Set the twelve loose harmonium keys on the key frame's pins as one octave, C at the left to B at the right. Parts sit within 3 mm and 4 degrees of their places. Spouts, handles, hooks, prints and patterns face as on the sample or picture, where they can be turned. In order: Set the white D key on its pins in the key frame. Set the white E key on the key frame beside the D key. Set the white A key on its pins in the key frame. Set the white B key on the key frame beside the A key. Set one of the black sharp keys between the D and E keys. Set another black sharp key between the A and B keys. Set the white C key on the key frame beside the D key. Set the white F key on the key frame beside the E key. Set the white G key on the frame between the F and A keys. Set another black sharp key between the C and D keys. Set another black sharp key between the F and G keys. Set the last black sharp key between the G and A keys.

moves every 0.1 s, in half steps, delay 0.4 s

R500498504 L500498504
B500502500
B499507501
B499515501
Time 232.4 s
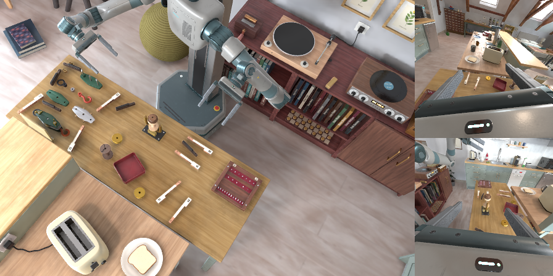C565 R402902531574538445440503420128e367930632 L532873448443532425419465547128e626916503

B498522502
R507498496 L507500496 B497529502
B496536503
B496543503
B496548504
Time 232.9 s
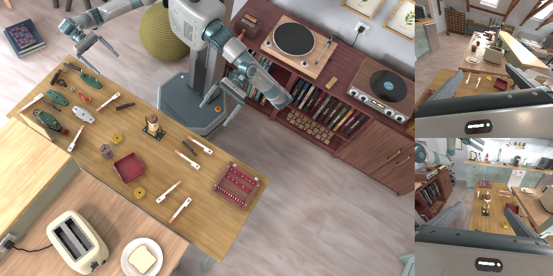C565 R405902529575538445440503420128e369930630 L534873446443532424419466547128e629916501

B495553504
B495558505
B494562505
B494565505
B493568505
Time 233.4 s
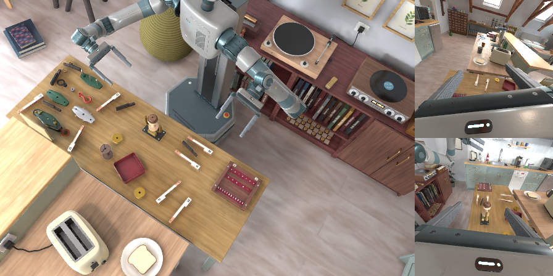C565 R424902513575538446441503419128e385930615 L555873431444532424418465546128e646915489

B493570506
B493571506
B494571506
B494571506
B493570506
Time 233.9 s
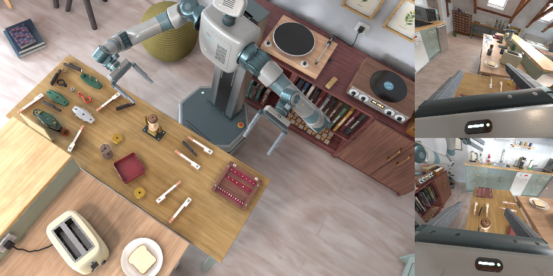C565 R457902486576538448443503418128e418930586 L590873408445532423417465544128e682915466

B493568505
B494565505
B494562505
B494558505
B495554504
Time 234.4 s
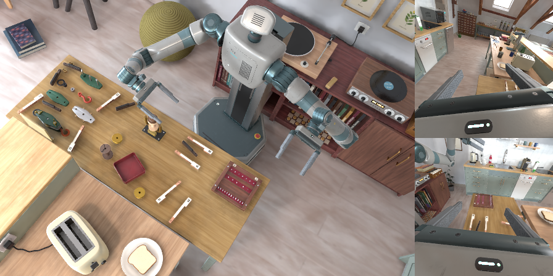C565 R487902462577538450444503417128e443930564 L621873387447532422416465542128e709915449

B496548504
B496542503
B496536503
B497530502
B498523502
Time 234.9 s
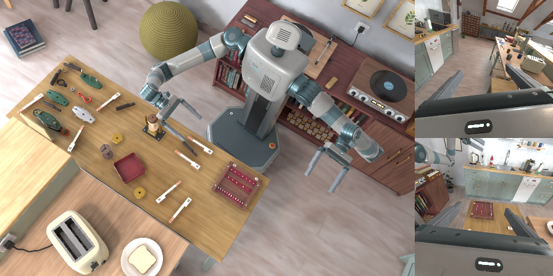C565 R518902440578538451446503416128e474930539 L653873367448532421416465541128e743915429

B499515501
B500508501
hold
hold
hold
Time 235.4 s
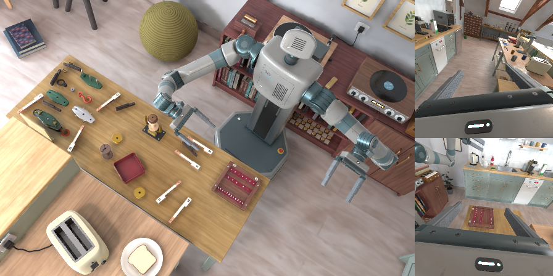C565 R530902431579538452447503415128e485930530 L666873359449532420415465540128e755915422

hold
hold
hold
hold
hold
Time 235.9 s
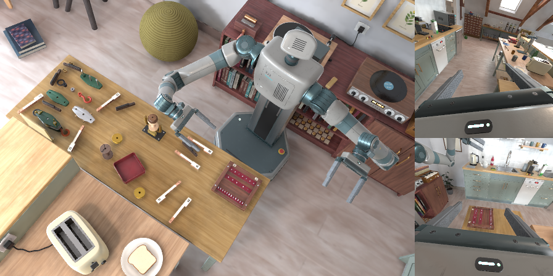C565 R531902431579538452447503415128e487930529 L666873359449532420415466540128e756915421

R491498509500504500460
R479500517500508500460
R459502530501514502460
R438506542502520504460
R418510555502528504464
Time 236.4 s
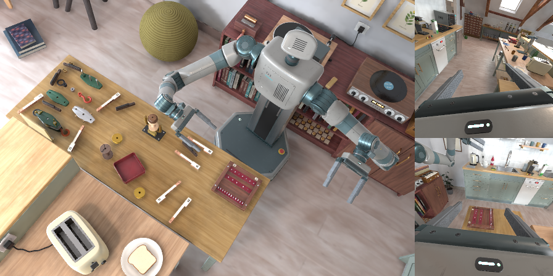C565 R531902431579538451446503416116e487930529 L667873358449532420415465540128e756915421

R406516563502534504500
R399520567502536504500
R397524567504538504500
R397528567504538504500
R396530566504538504500
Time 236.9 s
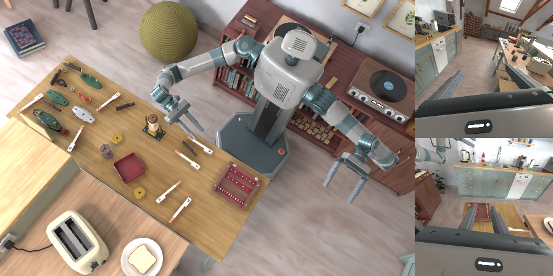C565 R519903438570540441435503424040e484930540 L667873358449532420415465540128e756915421

R399532567504536504500
R397534567504536504500e514494603
R399536567504536503500
R399538567504536503500
R396540566505538502500
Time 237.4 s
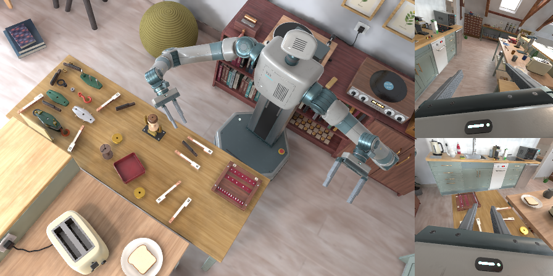C565 R497909452549544425416502446040e483929567 L667873359449532420415465540128e756915421

R397542567506538504500
R397544567506538504500
R399546567505538502500
R398546565505538502500
R398548565505538502500e523488555
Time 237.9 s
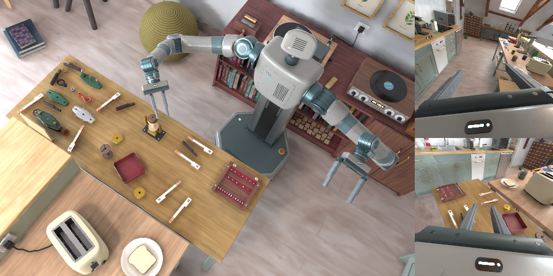C565 R474918467526547416404502472040e487927590 L667873359449532420415465540128e756915421

R399550567505538502500e522490547
R399552567507538501500e521494541
R399552567507538501500
R399554567507538501500
R399554567504538500500
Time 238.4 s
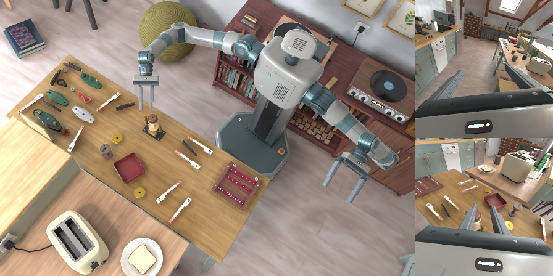C565 R451928481501551414400501500040e492923606 L667873359449532420415465540128e756915421

R399556567504538500500
R397556567506538499500
R399560567506538499500
R399560567506538499500
R399562567506538499500
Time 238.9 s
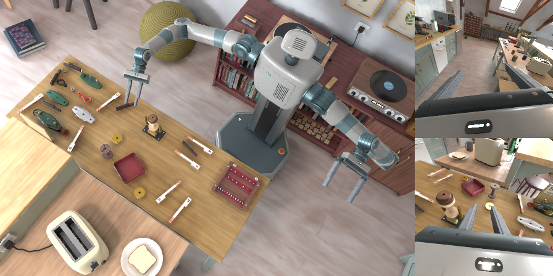C565 R428941496477554419404501528040e496922614 L667873359449532420415465540128e756915421

R400560564506538499500
R407560560505536497500e495526473
R422552550504530498500e496530470
R441542539502522499500
R465530524503514501500
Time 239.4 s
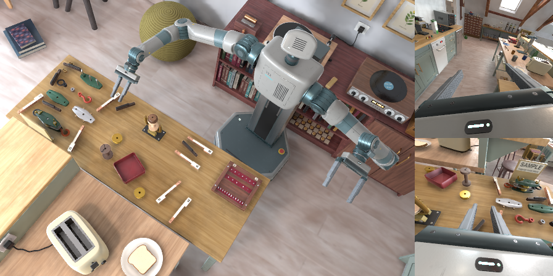C565 R405954510456558431416501554040e497924614 L667873359449532420415465540128e756915421

R482520513503508501500
R494510505
R499506503500502500500
hold
R503500501
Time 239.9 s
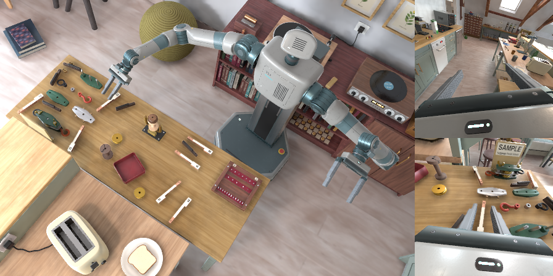C565 R391964519445560441427500568040e497929609 L666873359449532420415465540128e756915421

hold
hold
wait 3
R503496501
hold
hold
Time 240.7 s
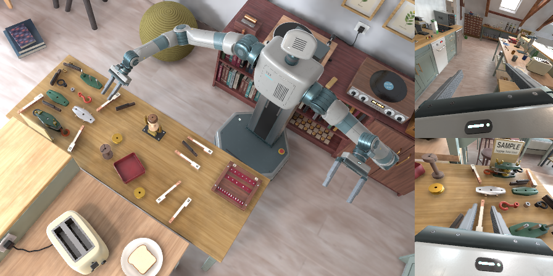C565 R390966520445560442428500569040e497930608 L667873359449532420415465540128e756915421

hold
R504514500500500500490
R504530498
R505546497
R503548496
R502546499500502500500
R503542501
R501530502
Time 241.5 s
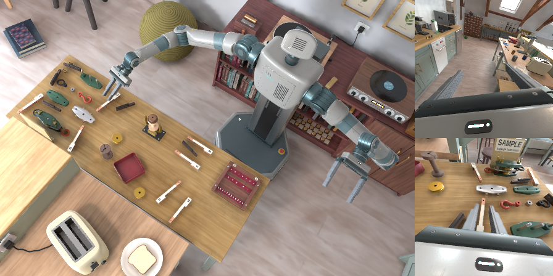C565 R391970519445560442428500569030e497932608 L667873359449532420415465540128e756915421

R503520501
hold
hold
hold
R501498502500500500492
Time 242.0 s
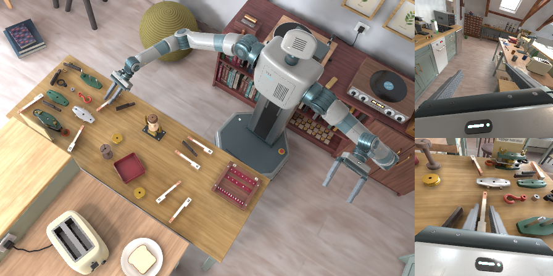C565 R391979519444560443428500570030e499936606 L667873359449532420415465540128e756915421

hold
hold
hold
R503498501498500501478
hold
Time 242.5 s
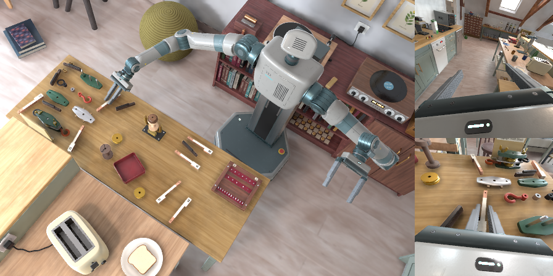C565 R391980519444560443428500570022e499936606 L667873359449532420415465540128e756915421

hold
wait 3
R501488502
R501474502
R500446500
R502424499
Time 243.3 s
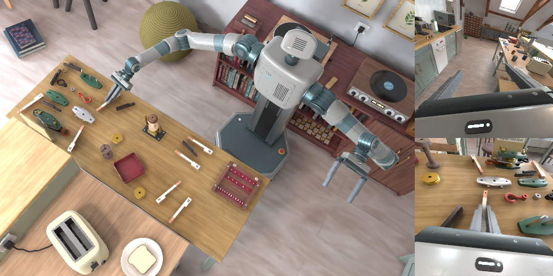C565 R391980519444560443428500570011e499936606 L667873359449532420415465540128e756915421

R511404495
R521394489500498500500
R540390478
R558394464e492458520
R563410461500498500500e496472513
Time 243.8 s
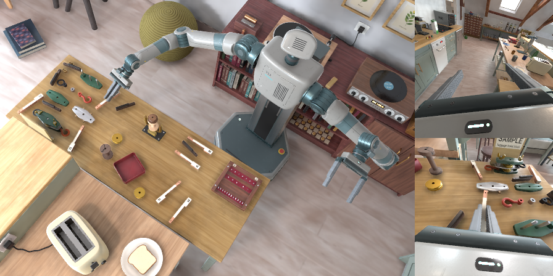C565 R391970519444560443429500570012e498933607 L667873359449532420415465540128e756915421

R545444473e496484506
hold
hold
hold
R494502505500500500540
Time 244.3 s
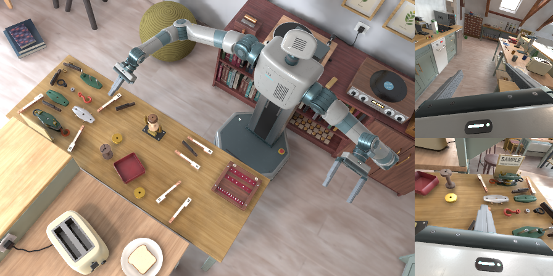C565 R401949513444560442428500569000e496923612 L667873359449532420415465540128e756915421

R488508511500502500500
R473530518500504500500
R462554526500504500500
R454580530500504500500
R458592528500504500500
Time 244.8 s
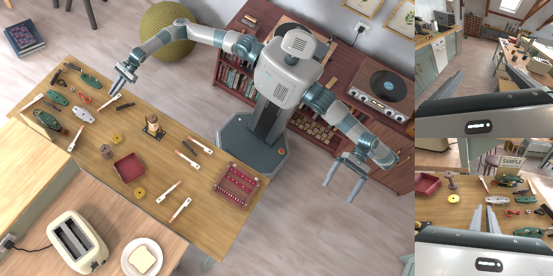C565 R401948512445560442428500569028e496922613 L667873359449532420415465540128e756915421

R471584519500504500500
R486566512
R496542504
R502524504
R501510502
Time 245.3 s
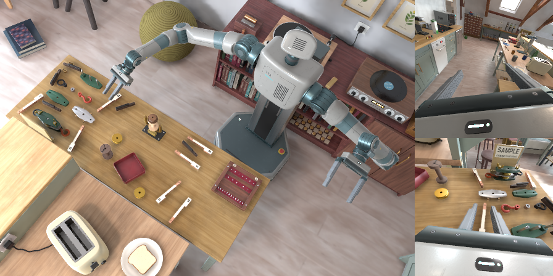C565 R392964517444560444430501571040e497929609 L666873359449532420415465540128e756915421

hold
hold
hold
hold
R503512501500500500490
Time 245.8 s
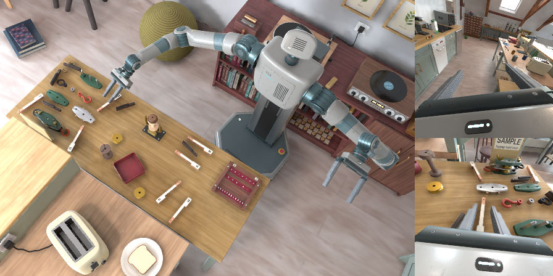C565 R392971518443560444430500572040e497932608 L667873359449532420415465540128e756915421

R504526500
R504538500
R504538500
R503532501
R501522502
R501512502
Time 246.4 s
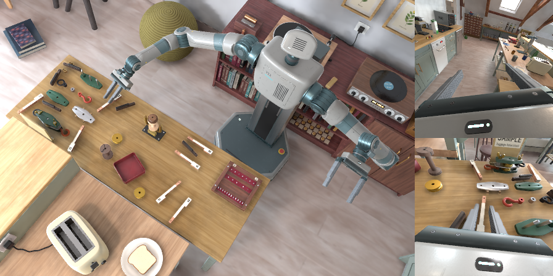C565 R392974518443560444430500572030e498933607 L667873359449532420415465540128e756915421

hold
hold
R503496501501500502492
hold
hold
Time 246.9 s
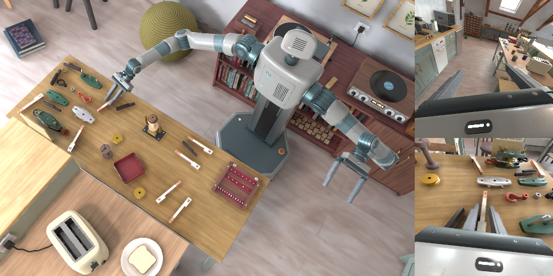C565 R392980518443560444430500572030e499936606 L667873359449532420415465540128e756915421

R501498502
hold
R501498502500500500478
hold
hold
hold
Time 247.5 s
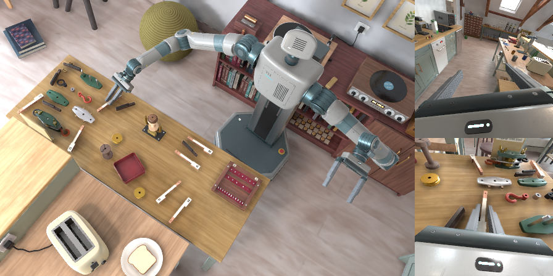C565 R392980518443560445430499572022e499937606 L667873359449532420415465540128e756915421

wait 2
R501488502
R501474502
R503448501
R504426498
R511406495
R521394487
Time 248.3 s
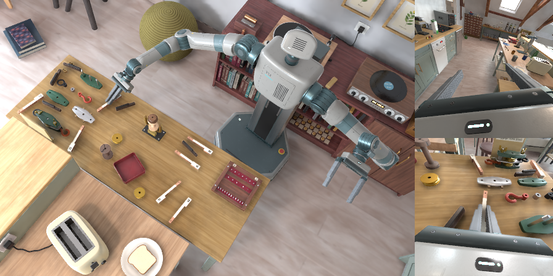C565 R392979518443560445430500572011e499936606 L667873359449532420415465540128e756915421

R540392478
R558392464497498499500
R573398454
R584404449500496500500
R588408444500496500500
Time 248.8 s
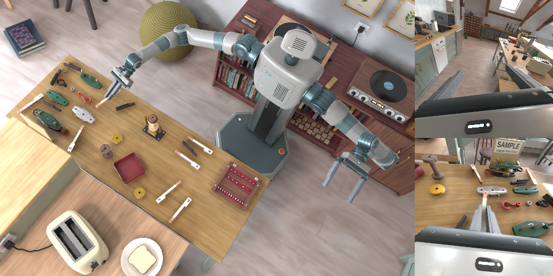C565 R393964517442560445430499572011e497929609 L667873359449532420415465540128e756915421

R590410443500496500500
R594418442499496498500
R599430439499494498500
R603450437
R607468433500494500500
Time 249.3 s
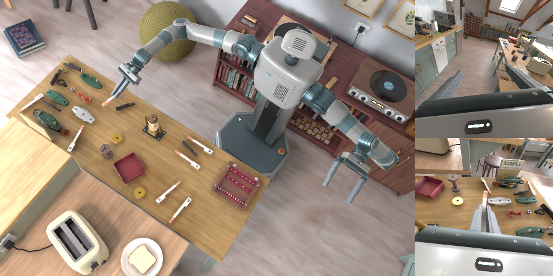C565 R410940506443560444429499571011e494920612 L667873359449532420415465540128e756915421

R609484432
R608492430498494501500
R609498432
R609498432499496498500
R609498432499496498500
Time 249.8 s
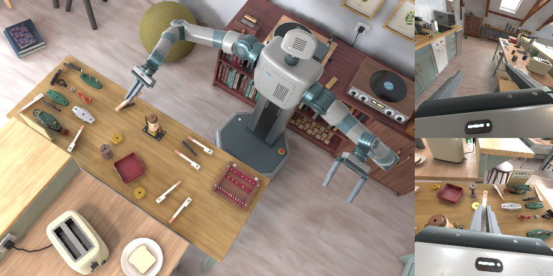C565 R430928493445561443428500569011e491919607 L667873359449532420415465540128e756915421

R611498431500494500500
R611498431
R610498433500496500500
R609498432500496500500
R609498432499496498500
